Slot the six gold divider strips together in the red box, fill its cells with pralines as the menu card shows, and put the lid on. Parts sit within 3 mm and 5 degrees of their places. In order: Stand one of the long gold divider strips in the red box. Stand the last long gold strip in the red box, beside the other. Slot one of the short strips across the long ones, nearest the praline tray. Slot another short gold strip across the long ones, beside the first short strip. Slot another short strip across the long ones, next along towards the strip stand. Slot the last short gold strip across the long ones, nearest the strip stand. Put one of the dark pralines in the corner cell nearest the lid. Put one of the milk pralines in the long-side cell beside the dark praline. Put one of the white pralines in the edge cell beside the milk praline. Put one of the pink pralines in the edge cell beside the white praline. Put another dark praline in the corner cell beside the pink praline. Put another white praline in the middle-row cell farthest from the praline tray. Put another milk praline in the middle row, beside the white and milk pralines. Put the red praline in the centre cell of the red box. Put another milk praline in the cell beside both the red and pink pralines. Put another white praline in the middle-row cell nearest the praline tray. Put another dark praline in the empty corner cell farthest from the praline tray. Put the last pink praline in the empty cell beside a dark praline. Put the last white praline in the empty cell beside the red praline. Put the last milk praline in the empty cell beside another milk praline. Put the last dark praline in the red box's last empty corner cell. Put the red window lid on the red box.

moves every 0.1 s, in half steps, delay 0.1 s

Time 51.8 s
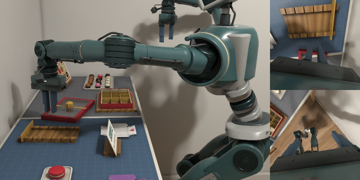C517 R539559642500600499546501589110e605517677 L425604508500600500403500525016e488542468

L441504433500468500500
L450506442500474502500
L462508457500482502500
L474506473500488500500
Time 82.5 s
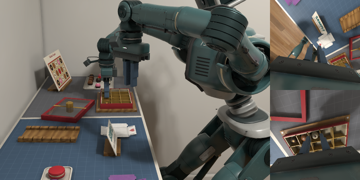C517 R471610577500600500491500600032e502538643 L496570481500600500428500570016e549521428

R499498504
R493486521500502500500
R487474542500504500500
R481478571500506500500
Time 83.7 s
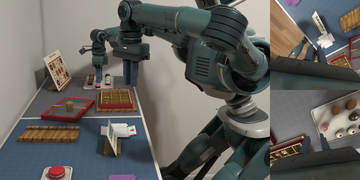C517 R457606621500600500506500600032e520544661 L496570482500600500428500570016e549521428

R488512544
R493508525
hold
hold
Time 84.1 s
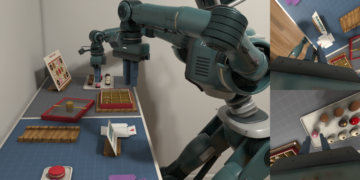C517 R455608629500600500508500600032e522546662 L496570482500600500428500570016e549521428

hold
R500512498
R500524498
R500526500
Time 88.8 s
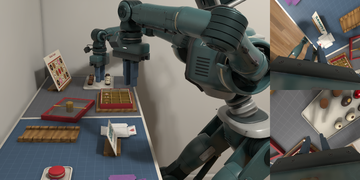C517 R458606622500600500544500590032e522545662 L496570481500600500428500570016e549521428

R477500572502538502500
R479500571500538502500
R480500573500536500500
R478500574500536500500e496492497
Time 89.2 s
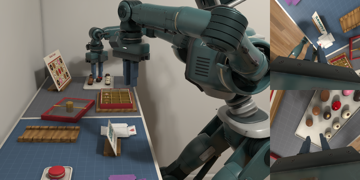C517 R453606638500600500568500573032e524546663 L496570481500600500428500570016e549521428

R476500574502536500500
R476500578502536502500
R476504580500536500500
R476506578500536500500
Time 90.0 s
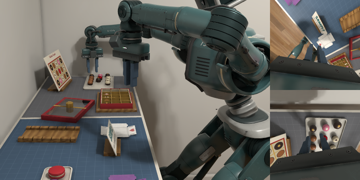C517 R442608670500600500595500530032e516546659 L496570482500600500428500570016e549521428

R497502506
hold
hold
R498512502
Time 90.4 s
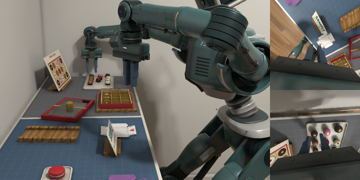C517 R441609673500600500597500526032e514547657 L496570481500600500428500570016e549521428

R497522504
R497524504
R498520502
R500510500
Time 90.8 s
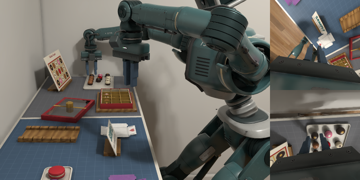C517 R441612674500600500597500526032e513548656 L496570481500600500428500570016e549521428

hold
hold
R500500500500500500497
R500500500500500500496
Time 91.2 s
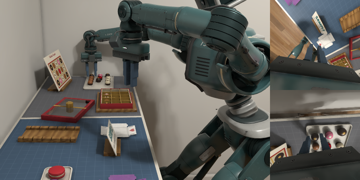C517 R441614674500600500597500526032e513549656 L496570481500600500428500570016e549521428

hold
R500500500500500500497
hold
hold
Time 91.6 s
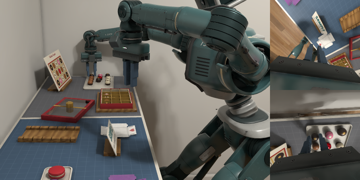C517 R441614674500600500597500526025e513549656 L496570481500600500428500570016e549521428

R500500500500500500497
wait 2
R504478487
R510456468502502500500
R521452443502504500500
R528462420500504500500
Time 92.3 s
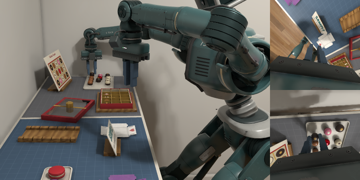C517 R442609671500600500597500525024e516547658 L496570482500600500428500570016e549521428

R532474407500506500500e535490522
R533484401500508500500e526492515
R533492399498508500500
R535498399498506500500
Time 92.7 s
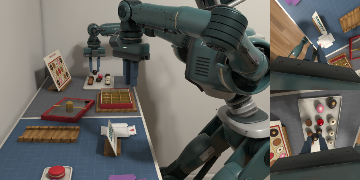C517 R449603651500600501598500521024e523545663 L496570481500600500428500570016e549521428

R535500399500506500500
R535502399500508498500
R533502399498508498500
R533500397498506500500e482482486
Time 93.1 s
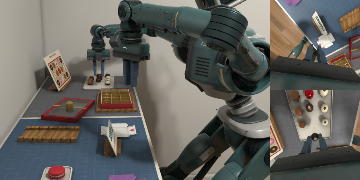C517 R457602629500600501599500516024e524545663 L496570481500600500428500570016e549521428

R535502399500506500500e475478481
R533504401500506500500e471480478
R530512409498506500500e468484474
R524518426
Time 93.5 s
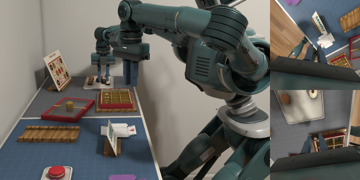C517 R465603607500600501599500511024e518541659 L496570481500600500428500570016e549521428

R514530456
R504536483
R500524498
R500508500
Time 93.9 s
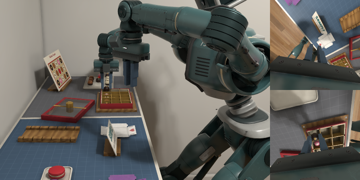C517 R469609597500600500600500509024e514540655 L496570481500600500428500570016e549521428

hold
hold
R500500502500502500508
hold
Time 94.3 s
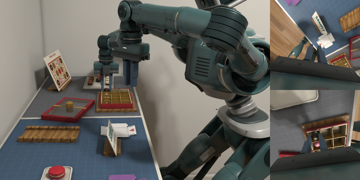C517 R469610597500600500600500509024e514540655 L496570481500600500428500570016e549521428

R500498500500500500500
hold
R496498503
R494488517
R493476535
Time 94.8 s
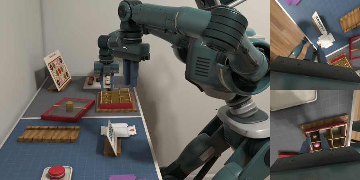C517 R470610597501600500600499509032e514541655 L497570481500600500428500570016e549521428

R494478561
R497488583
R496496591
R494500594
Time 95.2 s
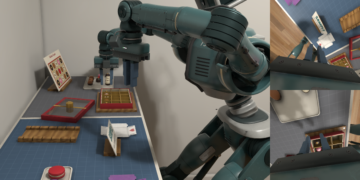C517 R468606609500600500600500509032e522544662 L496570481500600500428500570016e549521428

R494500594
R496502591502500498500
R496506579
R497508567
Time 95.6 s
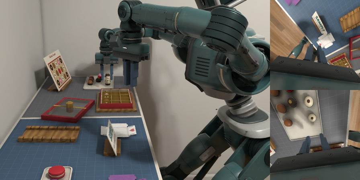C517 R466606630500600500600500509032e531549668 L496570482500600500428500570016e549521428

R497510553
R499512538
R500508518
R501502506
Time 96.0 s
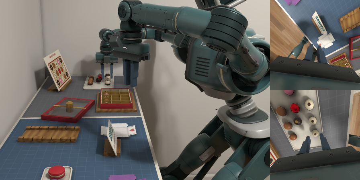C517 R466608642500600500600500509032e535552670 L496570481500600500428500570016e549521428

hold
hold
R501512496
R503522494
R502524498
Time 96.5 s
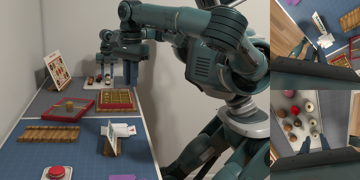C517 R466609642500600500600500509032e536552670 L496570481500600500428500570016e549521428

R500520500
R500512500
hold
hold
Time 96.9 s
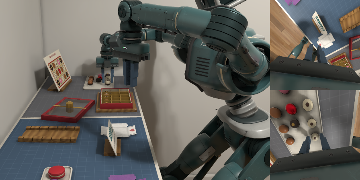C517 R466614642500600500600500509032e536553670 L496570481500600500428500570016e549521428

R500500500500500500497
R500500500500500500496
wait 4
R500500500500500500497
hold
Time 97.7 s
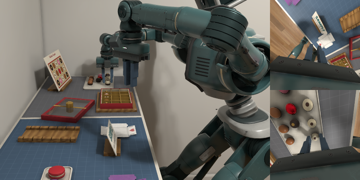C517 R466614642500600500600500509026e536553670 L496570481500600500428500570016e549521428

R500500500500500500497
hold
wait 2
R502476486
R505454465
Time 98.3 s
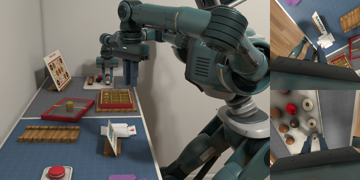C517 R466613641500600500600500509025e536553670 L496570482500600500428500570016e549521428

R509452434
R514464411
R517476397e466476484
R518486393e459470479
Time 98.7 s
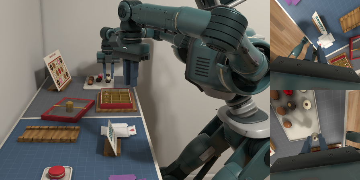C517 R469604626500600501600500509025e532550668 L496570481500600500428500570016e549521428

R520494390498500500500e452470472
R518498391e447466465
R518500391
R518500391
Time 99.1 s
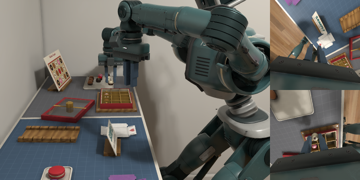C517 R474602602500600500600500509025e522543662 L496570481500600500428500570016e549521428

R518500391498500502500
R518500391
R520500390e440470425
R518504393e443472419
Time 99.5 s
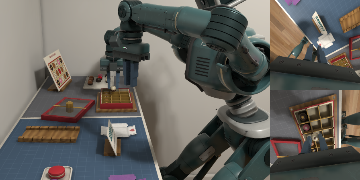C517 R479603578500600500600500509025e508537649 L496570482500600500428500570016e549521428

R515508403e449482420
R515516417
R510528450
R502536484
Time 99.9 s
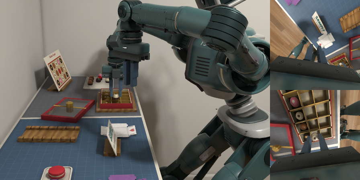C517 R483605558500600501600500509025e497533631 L496570481500600500428500570016e549521428

R500524498
hold
R500500500
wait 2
R501502504
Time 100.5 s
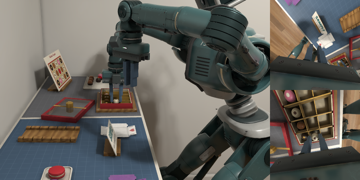C517 R483609558500600500600500509025e495535629 L496570481500600500428500570016e549521428

R503504506
hold
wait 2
R500500500500500500507
hold
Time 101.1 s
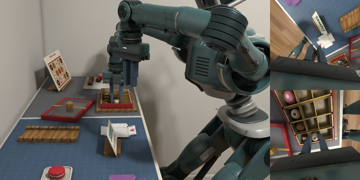C517 R483610558500600500600500509025e495535630 L496570481500600500428500570016e549521428

hold
hold
R495492511
R486480530
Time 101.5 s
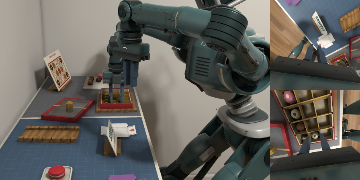C517 R483610558500600500600500509032e495535630 L496570481500600500428500570016e549521428

R475476556
R464484579
R458494594e543510563
R455498601e544514559
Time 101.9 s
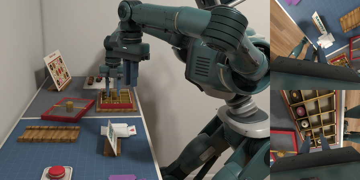C517 R478606569500600500600500509032e501536640 L496570481500600500428500570016e549521428

R455498601502502500500e544516555
R457500599e541518547
R457500599e538516539
R457502599
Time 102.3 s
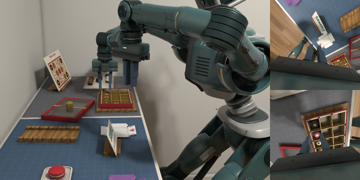C517 R467606591500600500600500508032e510540652 L496570481500600500428500570016e549521428

R457500599
R457500599
R456500597500500498500
R457502599
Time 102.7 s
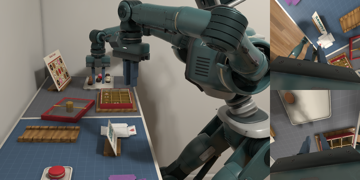C517 R457606613500600500600500508032e517543658 L496570481500600500428500570016e549521428

R460504592
R463504584e498498498
R469508567
R475510552
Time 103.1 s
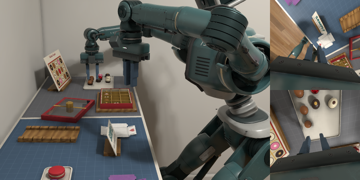C517 R447606633501600499600499508032e517545659 L496570482500600500428500570016e549521428

R486510532
R494504513
hold
hold
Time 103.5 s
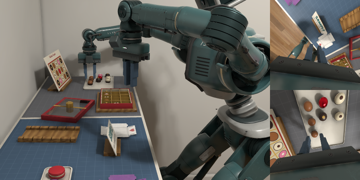C517 R444608641500600499600500508032e516545658 L496570482500600500428500570016e549521428

hold
R500512498
R500526500
R500528500
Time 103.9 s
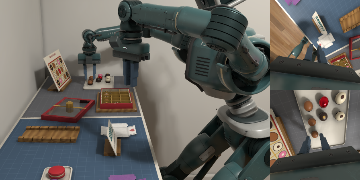C517 R444610640500600500600500508032e516545658 L496570481500600500428500570016e549521428

R500522500
hold
hold
R500500500500500500497
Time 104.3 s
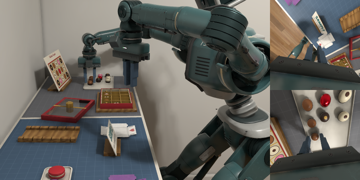C517 R443614640500600500600500508032e516547658 L496570481500600500428500570016e549521428

hold
R500500500500500500497
hold
R500500500500500500497
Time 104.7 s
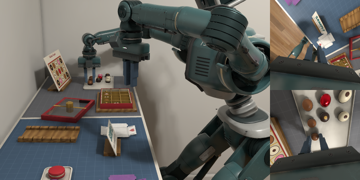C517 R443614640500600500600500508026e516547658 L496570481500600500428500570016e549521428

hold
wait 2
R506478487
R514458472
R527452446
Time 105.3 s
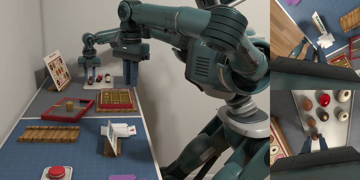C517 R444612639500600500600500508025e516546658 L496570482500600500428500570016e549521428

R538462422
R543474412e506484501
R546484407500500500500
R548492405
